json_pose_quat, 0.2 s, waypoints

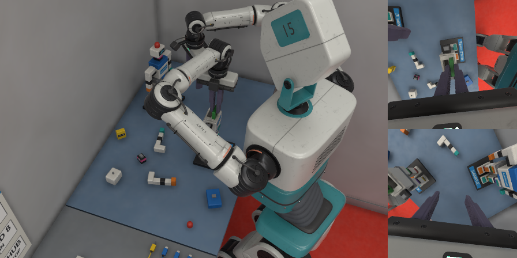R 534 -93 255, 0 0 -100, 92 -40 0, 72. L 364 -13 270, -1 1 -100, -93 -36 0, 11. Base. Camera -293 857 1389, 43 -50 -75, -75 -66 1
{"right": {"position": [0.534, -0.093, 0.255], "rotation": [0.000, 0.837, 0.547, 0.000], "gripper": 0.072}, "left": {"position": [0.364, -0.013, 0.270], "rotation": [0.001, -0.824, 0.566, 0.006], "gripper": 0.011}, "base": [0.000, 0.000, 0.000]}

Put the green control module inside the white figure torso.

{"left": {"position": [0.364, -0.013, 0.266], "rotation": [0.002, -0.824, 0.566, 0.006], "gripper": 0.000}}
